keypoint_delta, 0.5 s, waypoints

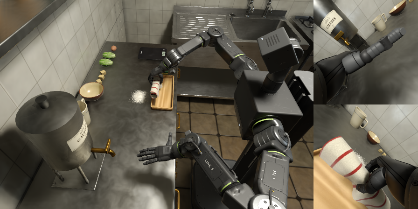R 5 777 930, 0 100 -1, -100 0 0, 40, tips 14 13 104, 17 66 105, 3 64 106, -11 62 103, -23 60 92. L 17 766 415, -22 98 2, 97 22 -6, 81, tips 104 -10 31, 23 -121 81, 4 -129 85, -14 -120 85, -33 -101 74. Base. Camera 1759, 1 72 69, 100 -1 0

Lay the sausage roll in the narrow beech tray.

R509531498485500500515500499t500521495i500488498m500494498r500497499l500500500 L500500500t500500500i500500499r499500499l500500500 B500500500
